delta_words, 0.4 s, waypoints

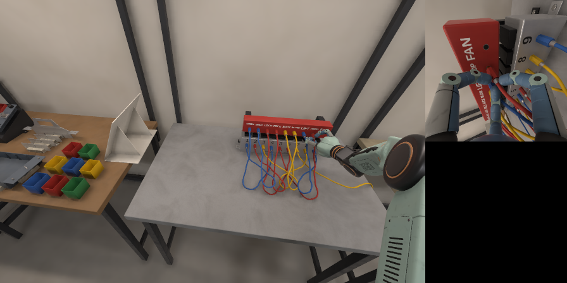R 484 539 640, -10 34 94, -55 76 -33, 15, tips 0 -18 133, 12 7 133, -14 7 133. Base. Camera 1565, 0 66 75, 100 0 0

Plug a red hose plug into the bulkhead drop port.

R right 5 up 4 away 12 tipaway 0 close 15t500500499i498498498m508496498 B500500500
